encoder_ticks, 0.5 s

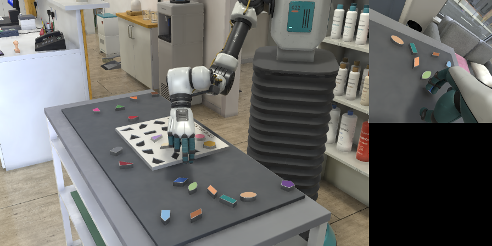R joints 32 15 84 25 -79 -16, 592 -303 876, -1 1 -100, 96 27 -1, 36, tips 15 22 124, 23 73 125, 6 72 125, -10 40 66, -21 39 59. Torso joints 359. Base. Camera 1567 -83 1426, -89 -21 -41, -23 97 0
2410,2219,2999,2335,1152,1861,36,15,22,124,23,73,125,6,72,125,-10,40,66,-21,39,59,359,0,0,2048

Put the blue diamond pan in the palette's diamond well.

2526,2176,2766,2227,1285,1913,36,15,21,124,23,73,125,6,72,125,-10,40,67,-21,39,59,359,0,0,2048
